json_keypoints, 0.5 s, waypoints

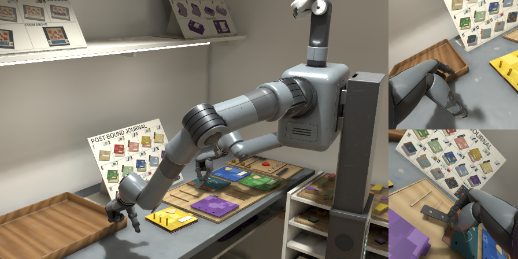R 497 -134 79, 5 0 -100, 99 -13 5, 0, tips 17 37 123, 24 54 125, 6 44 64, -14 42 56. L 561 340 63, -6 -25 -97, -98 21 0, 64, tips 17 8 123, 29 -101 125, 6 -44 75, -13 -40 67. Base. Camera -268 1542 806, 42 -87 -27, -90 -44 3
{"right": {"points": [490.3, -133.1, 199.0, 487.0, -132.3, 78.6, 506.8, -134.9, 79.7], "thumb": [16.5, 37.2, 123.1], "index": [24.1, 54.1, 125.0], "middle": [5.6, 43.9, 64.0], "ring": [-13.5, 42.3, 56.4]}, "left": {"points": [567.9, 369.2, 179.3, 519.8, 348.8, 63.3, 602.1, 330.8, 63.0], "thumb": [17.0, 8.2, 123.1], "index": [28.6, -101.2, 125.1], "middle": [5.6, -43.8, 74.8], "ring": [-13.1, -40.4, 66.9]}, "base": [0.0, 0.0, 0.000]}

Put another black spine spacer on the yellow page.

{"right": {"points": [510.6, 23.4, 200.0, 506.4, 22.1, 79.6, 524.3, 31.1, 80.6], "thumb": [18.4, 49.8, 118.7], "index": [23.0, 40.6, 118.9], "middle": [5.6, 43.9, 63.9], "ring": [-13.4, 42.3, 56.3]}, "left": {"points": [568.0, 369.3, 179.1, 519.9, 348.8, 63.2, 602.2, 330.8, 62.8], "thumb": [16.9, 8.7, 123.8], "index": [28.4, -100.6, 125.8], "middle": [5.6, -43.8, 74.9], "ring": [-13.2, -40.4, 67.0]}}
